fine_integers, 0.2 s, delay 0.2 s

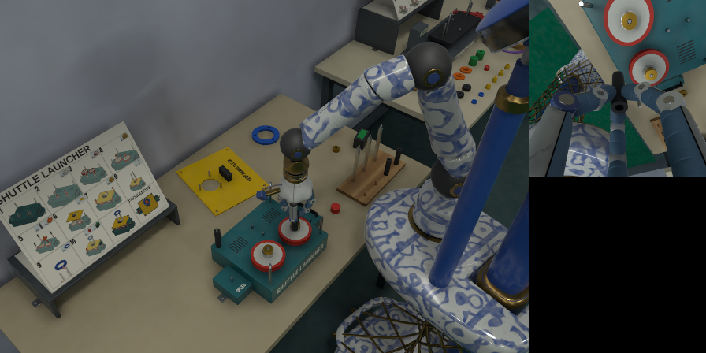R 295 309 1008, 0 -4 -100, 68 -73 3, 11, tips 0 -11 146, 11 7 146, -14 8 146. Base. Camera -353 924 2022, 56 -44 -70, -62 -78 0
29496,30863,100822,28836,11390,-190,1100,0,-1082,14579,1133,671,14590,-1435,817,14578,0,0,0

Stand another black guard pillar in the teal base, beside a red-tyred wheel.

27531,39794,99090,28875,11389,-99,0,0,-93,14067,-230,20,13799,-2,-40,13775,-8,-2,0
